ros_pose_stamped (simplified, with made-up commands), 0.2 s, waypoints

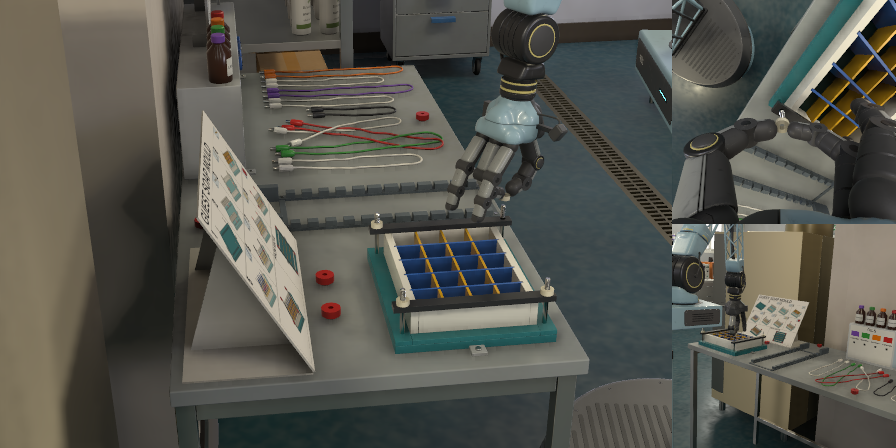R 437 218 999, 7 7 -100, 71 70 10, 12, tips 0 -21 158, 30 95 176, 0 14 160, -30 95 176. Base. Camera 571 1829 1736, 9 -89 -44, -100 -9 -2
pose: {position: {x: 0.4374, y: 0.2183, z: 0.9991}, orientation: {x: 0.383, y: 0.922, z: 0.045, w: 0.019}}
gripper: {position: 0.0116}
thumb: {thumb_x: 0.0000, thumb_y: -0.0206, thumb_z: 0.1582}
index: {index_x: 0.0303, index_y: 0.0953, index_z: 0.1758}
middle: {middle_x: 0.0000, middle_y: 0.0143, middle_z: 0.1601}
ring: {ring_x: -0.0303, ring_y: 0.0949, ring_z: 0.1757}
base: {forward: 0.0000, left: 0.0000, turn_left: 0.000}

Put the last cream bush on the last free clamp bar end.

pose: {position: {x: 0.4376, y: 0.2191, z: 0.9970}, orientation: {x: 0.385, y: 0.921, z: 0.045, w: 0.019}}
gripper: {position: 0.0000}
thumb: {thumb_x: 0.0000, thumb_y: -0.0139, thumb_z: 0.1548}
index: {index_x: 0.0303, index_y: 0.0949, index_z: 0.1759}
middle: {middle_x: 0.0000, middle_y: 0.0049, middle_z: 0.1552}
ring: {ring_x: -0.0303, ring_y: 0.0950, ring_z: 0.1756}
base: {forward: -0.0001, left: 0.0000, turn_left: 0.000}
